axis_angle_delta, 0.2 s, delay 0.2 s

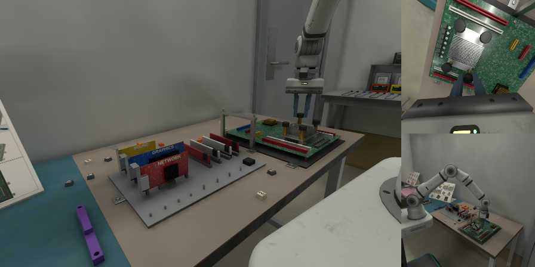R 496 -404 93, 0 0 -100, 83 56 0, 22. Base. Camera 83 274 268, 81 -50 -32, -54 -84 -3

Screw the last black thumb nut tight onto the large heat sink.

position: 0.1 0.1 -0.3; rotation: 0.91 -0.40 -0.05 0.5; gripper: 1.7
base: 0.0 0.0 0.0
